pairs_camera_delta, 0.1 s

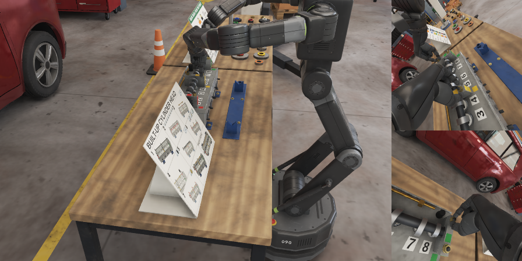R -3 -372 1796, 1 84 54, -95 -16 27, 3, tips 15 33 124, 16 57 126, 7 44 74, -10 40 66, -21 39 60. L 28 -261 1625, 1 83 55, -16 55 -82, 11, tips 15 -28 125, 15 -65 126, 6 -43 74, -10 -40 66, -21 -39 60. Base. Camera 860, -1 -84 -55

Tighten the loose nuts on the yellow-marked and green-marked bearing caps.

R: position x=+0 y=+1 z=+0 rotation rx=+0.0 ry=+4.8 rz=+3.1 grip=-3 thumb thumb_x=+2 thumb_y=+23 thumb_z=-8 index index_x=+3 index_y=-20 index_z=-9 middle middle_x=+0 middle_y=+0 middle_z=-3 ring ring_x=+0 ring_y=+0 ring_z=-2 little little_x=+1 little_y=+0 little_z=-2 | L: position x=+0 y=+0 z=+0 grip=-1 thumb thumb_x=+0 thumb_y=+0 thumb_z=+0 index index_x=+0 index_y=+0 index_z=+0 middle middle_x=+0 middle_y=+0 middle_z=+0 ring ring_x=+0 ring_y=+0 ring_z=+0 little little_x=+0 little_y=+0 little_z=+0 | base forward=+0 left=+0 turn_left=+0.0
